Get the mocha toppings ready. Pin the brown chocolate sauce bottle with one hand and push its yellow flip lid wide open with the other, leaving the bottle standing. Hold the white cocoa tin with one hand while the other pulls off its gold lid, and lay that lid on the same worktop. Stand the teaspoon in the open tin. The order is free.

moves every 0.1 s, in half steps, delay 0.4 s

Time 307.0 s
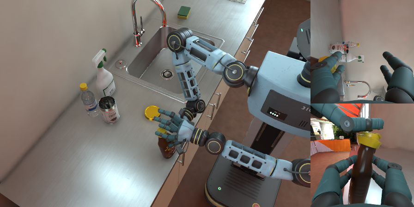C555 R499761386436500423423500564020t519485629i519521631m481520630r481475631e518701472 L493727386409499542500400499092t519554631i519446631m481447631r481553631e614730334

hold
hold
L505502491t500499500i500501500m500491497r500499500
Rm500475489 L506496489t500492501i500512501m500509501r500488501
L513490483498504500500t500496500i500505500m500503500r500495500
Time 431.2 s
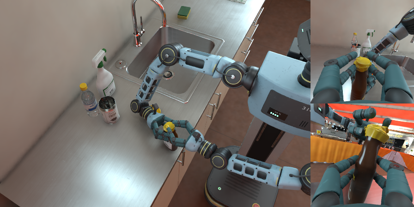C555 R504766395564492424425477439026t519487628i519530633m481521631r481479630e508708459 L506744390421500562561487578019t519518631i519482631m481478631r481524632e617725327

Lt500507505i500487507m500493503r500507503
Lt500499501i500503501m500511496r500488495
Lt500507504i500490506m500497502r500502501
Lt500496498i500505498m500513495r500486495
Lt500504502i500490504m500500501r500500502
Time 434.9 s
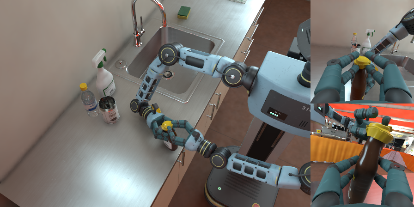C555 R504766396564493424425476439027t519489627i519531633m481521630r481479631e508708459 L506744390421500562561487578012t519514631i519486631m481485631r481516632e617725327

hold
Lr500489496
hold
hold
hold
hold
hold
Lm500509497
hold
hold
hold
Lr500489496
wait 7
Lm500509497
hold
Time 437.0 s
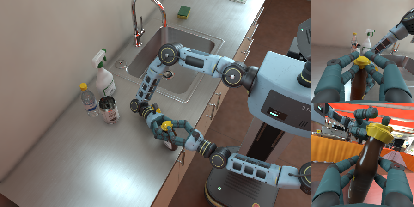C555 R504766395564493424425476439027t519489627i519531633m481521630r481479631e508708459 L506744390421500562561487578012t519514631i519486631m481485631r481515631e617725327

hold
Lm500510497
hold
hold
Lm500510497r500490497
hold
hold
L500500500500500500500r500490497
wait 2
Lr500491497
Lt500506500i500494500m500503497r500496497
L500498500t500517500i500483500m500490498r500510498
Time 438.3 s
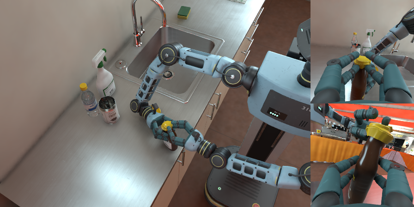C555 R504766395564493424425476439027t519489627i519531633m481521630r481479631e508708459 L506744390421500562561487578012t519514631i519486631m481486631r481514631e617725327

Lm500487498r500512498
Lm500487499r500514499
Lm500491500r500512500
Lm500494501r500507501
Lm500497501r500503502
hold
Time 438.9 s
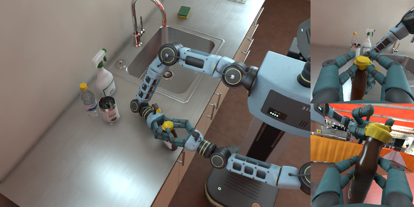C555 R504766395564493424425476438026t519489627i519531633m481521630r481479631e508708459 L506744390421501562561487578037t519527631i519474631m481478630r481520629e617725327

hold
hold
hold
hold
hold
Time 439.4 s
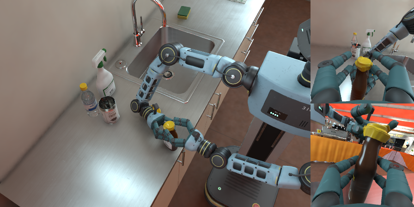C555 R505766395565493424425476438025t519489627i519530633m481520630r481480630e508708459 L506744390421500562561487578046t519531631i519469631m481469631r481531631e617725327

L498500500
L496500503500502500500
L494500503500506500500
L493500505500508500500
L493500505500510502500
L495498505498510500500
L497498505498508500500
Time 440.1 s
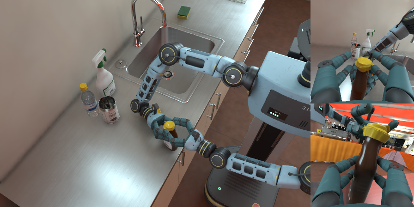C555 R505766395565494424425476438025t519489628i519530633m481520630r481480630e508708459 L505744391422500562562487578046t519531631i519469631m481469631r481531631e617725327

L496500503
L496500503500502500500
hold
hold
hold
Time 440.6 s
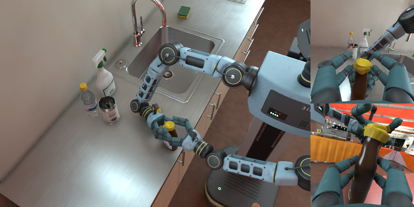C555 R504766395565494424425476438026t519488628i519530633m481520630r481479630e508708459 L504744392426500567567488573046t519531631i519469631m481469631r481531631e614720330

hold
hold
hold
Lr500499499
hold
hold
hold
hold
hold
Lr500499500
hold
Lr500499501
hold
hold
hold
hold
hold
hold
hold
hold
hold
Lr500499499
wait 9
Lr500499501
hold
hold
Lr500499500
hold
hold
hold
hold
hold
hold
hold
hold
Lr500499499
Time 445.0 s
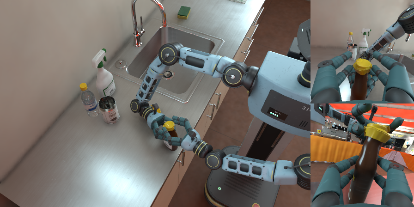C555 R504766395565493424425476438026t519488628i519530633m481521630r481479630e508708459 L504744392427500568567487573046t519531631i519469631m481469631r481531631e613720331

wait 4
Lr500499500
hold
hold
Lr500499501
Lt500491500i500510500m500509500r500491500
Lt500488500i500512500m500512500r500488500
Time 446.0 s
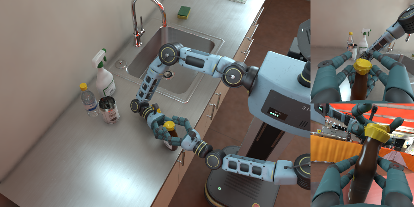C555 R504766395565494424425476438026t519488628i519530633m481521630r481479630e508708459 L504744392427500568567488573046t519531631i519469631m481469631r481531631e613720331

L496500501502500500500t500488500i500512500m500512500r500491500
L494498503m500512500r500503500
L495498505504500497500t500495500i500506500m500502500
Lt500497499i500505498m500506498r500493498
Lt500486494i500522490m500524490r500471491
Lt500474486i500538475m500543475r500451476
Lt500467476i500545458m500554455r500442455
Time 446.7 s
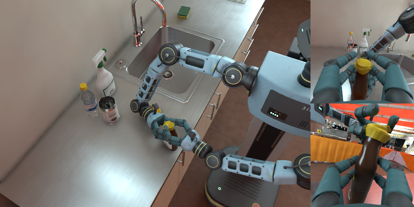C555 R504766395565493424425476438026t519488628i519530633m481521630r481479630e508708459 L504744392426500568567487573021t519518631i519481631m481476632r481527632e613720331

Lt500474482i500535468m500549460r500449460
Lt499477485i500531474m500543467r500457468
Lt499480488i500528479m500540473r500462474
Lt500505503i500495504m500503500r500498500
Lt500495499i500510496m500520492r500481492
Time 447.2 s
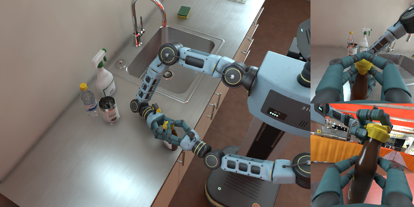C555 R504766395565493424425476438027t519488628i519531633m481521630r481479630e508708459 L503745392426501568567486573000t519507627i519497625m481485629r481516629e612720332

Lt500485492i500523486m500536480r500465481
Lt500501501i500498502m500507498r500494499
Lt500494498i500509496m500520492r500483493
Lt500506503i500488504m500506500r500499501
Lm500509499r500496500
